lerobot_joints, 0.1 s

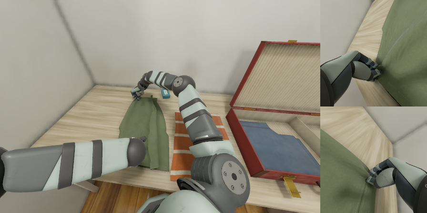R joints 113 35 35 52 19 -36 -69, 672 -347 19, 0 2 -100, 90 43 1, 4, tips 13 28 104, 18 45 106, 2 43 105, -11 40 103. L joints 128 -18 73 110 81 -1 50, 388 -63 17, 1 0 -100, -96 -27 -1, 2, tips 14 -30 104, 18 -45 106, 2 -43 105, -11 -40 103. Torso joints 553. Base. Head -43 43. Camera 113 -58 512, 53 -50 -68, -68 -73 0
{"right_j1.pos": 112.9, "right_j2.pos": 35.2, "right_j3.pos": 35.0, "right_j4.pos": 52.1, "right_j5.pos": 19.1, "right_j6.pos": -36.2, "right_j7.pos": -69.0, "right_grip.pos": 4, "right_thumb_x.pos": 13.1, "right_thumb_y.pos": 27.6, "right_thumb_z.pos": 104.4, "right_index_x.pos": 17.6, "right_index_y.pos": 44.7, "right_index_z.pos": 105.6, "right_middle_x.pos": 2.3, "right_middle_y.pos": 42.8, "right_middle_z.pos": 105.0, "right_ring_x.pos": -11.4, "right_ring_y.pos": 39.7, "right_ring_z.pos": 102.7, "left_j1.pos": 128.1, "left_j2.pos": -17.7, "left_j3.pos": 72.9, "left_j4.pos": 110.1, "left_j5.pos": 80.5, "left_j6.pos": -0.8, "left_j7.pos": 49.9, "left_grip.pos": 2, "left_thumb_x.pos": 13.8, "left_thumb_y.pos": -29.8, "left_thumb_z.pos": 104.4, "left_index_x.pos": 17.9, "left_index_y.pos": -45.0, "left_index_z.pos": 106.3, "left_middle_x.pos": 1.9, "left_middle_y.pos": -43.4, "left_middle_z.pos": 104.8, "left_ring_x.pos": -10.8, "left_ring_y.pos": -39.9, "left_ring_z.pos": 103.2, "t1.pos": 553.4, "forward.pos": 0.0, "left.pos": 0.0, "turn_left.pos": 0.0, "pan.pos": -43.1, "tilt.pos": 43.1}

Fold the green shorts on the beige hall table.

{"right_j1.pos": 113.6, "right_j2.pos": 35.1, "right_j3.pos": 34.5, "right_j4.pos": 51.9, "right_j5.pos": 19.6, "right_j6.pos": -37.0, "right_j7.pos": -68.9, "right_grip.pos": 0, "right_thumb_x.pos": 18.0, "right_thumb_y.pos": 66.8, "right_thumb_z.pos": 81.3, "right_index_x.pos": 15.7, "right_index_y.pos": 20.0, "right_index_z.pos": 92.4, "right_middle_x.pos": 4.4, "right_middle_y.pos": 29.8, "right_middle_z.pos": 98.0, "right_ring_x.pos": -10.9, "right_ring_y.pos": 38.1, "right_ring_z.pos": 102.1, "left_j1.pos": 128.9, "left_j2.pos": -16.9, "left_j3.pos": 73.6, "left_j4.pos": 110.5, "left_j5.pos": 80.8, "left_j6.pos": -2.0, "left_j7.pos": 49.3, "left_grip.pos": 0, "left_thumb_x.pos": 18.8, "left_thumb_y.pos": -68.2, "left_thumb_z.pos": 81.4, "left_index_x.pos": 14.9, "left_index_y.pos": -18.0, "left_index_z.pos": 91.3, "left_middle_x.pos": 4.2, "left_middle_y.pos": -31.5, "left_middle_z.pos": 98.8, "left_ring_x.pos": -10.3, "left_ring_y.pos": -37.7, "left_ring_z.pos": 102.3, "t1.pos": 553.0, "forward.pos": -0.1, "left.pos": 0.0, "turn_left.pos": 0.0, "pan.pos": -42.9, "tilt.pos": 43.1}
